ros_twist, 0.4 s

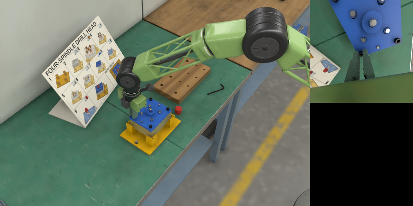R 1028 259 109, 0 0 -100, -94 35 0, 10. Base. Camera 586 1025 1202, 27 -60 -75, -91 -42 0

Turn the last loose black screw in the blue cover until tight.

twist: {linear: {x: 0.000, y: 0.000, z: 0.000}, angular: {x: 0.00, y: 0.00, z: -1.50}}
gripper: {position: 0.000}
cmd_vel: {linear: {x: 0.000, y: 0.000}, angular: {z: 0.000}}
